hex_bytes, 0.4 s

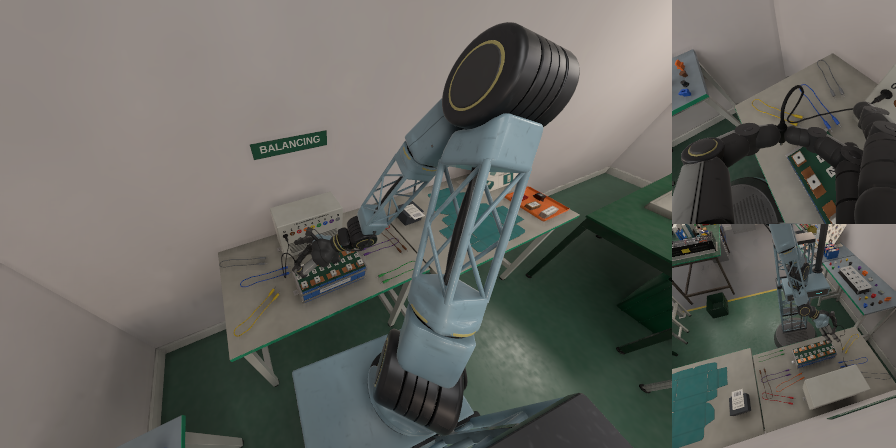R -141 673 472, -80 61 0, 13 17 98, 4, tips 0 -17 159, 30 95 176, 0 11 161, -30 95 176. Camera 953, 0 71 71, 100 0 0

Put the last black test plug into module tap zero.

57C8F294D8459ED601FFF800800800800800800800800800800800800
